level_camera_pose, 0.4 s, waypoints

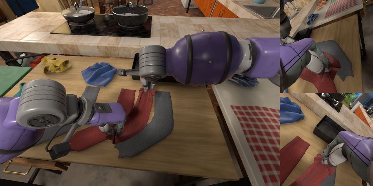R 26 374 361, 0 100 0, 8 0 100, 0, tips 15 38 125, 24 49 125, 4 48 126, -12 47 122. L -73 375 168, 0 100 0, -88 0 -47, 0, tips 13 -37 125, 19 -51 126, 3 -49 125, -12 -47 122. Base. Head 0 49. Camera 1305, 0 75 66, 100 0 0
R506594340500600500508500600000t500500500i500500500m500500500r500500500 L482594292500600500412500453000t500500500i500500500m500500500r500500500 B500500500 E500500

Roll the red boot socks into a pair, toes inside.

R505595341500600500508500600000t502524491i496485493m501493496 L480595292500600500412499453000t504475490i501514494m501507497r500499500
